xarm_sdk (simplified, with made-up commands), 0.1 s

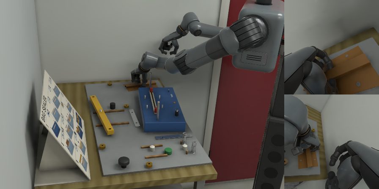R 498 -252 185, 0 0 -100, 100 0 0, 4, tips 17 32 108, 25 61 109, 6 44 75, -13 40 66. L 624 -160 10, 0 0 -100, -80 60 0, 8, tips 17 -28 107, 25 -63 108, 6 -44 68, -13 -40 60. Base. Camera 8 1547 840, 30 -85 -44, -94 -35 3
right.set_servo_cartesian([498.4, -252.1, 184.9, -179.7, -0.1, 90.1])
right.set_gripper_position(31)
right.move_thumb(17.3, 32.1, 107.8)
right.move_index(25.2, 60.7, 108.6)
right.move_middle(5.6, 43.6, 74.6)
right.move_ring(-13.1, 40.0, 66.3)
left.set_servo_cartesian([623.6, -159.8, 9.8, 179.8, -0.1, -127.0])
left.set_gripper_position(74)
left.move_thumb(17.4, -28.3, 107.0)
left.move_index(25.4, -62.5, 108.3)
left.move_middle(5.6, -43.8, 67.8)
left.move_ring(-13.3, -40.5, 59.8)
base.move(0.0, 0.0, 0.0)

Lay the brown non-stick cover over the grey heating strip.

right.set_servo_cartesian([498.9, -252.3, 184.6, -179.7, -0.1, 90.1])
right.set_gripper_position(32)
right.move_thumb(17.2, 32.2, 107.8)
right.move_middle(5.6, 43.7, 74.2)
right.move_ring(-13.2, 40.6, 65.9)
left.set_servo_cartesian([623.9, -159.9, 8.5, 179.7, -0.1, -127.0])
left.set_gripper_position(0)
left.move_thumb(17.5, -32.0, 105.9)
left.move_index(25.4, -58.9, 107.1)
left.move_middle(5.6, -43.8, 64.8)
left.move_ring(-13.3, -41.5, 57.8)
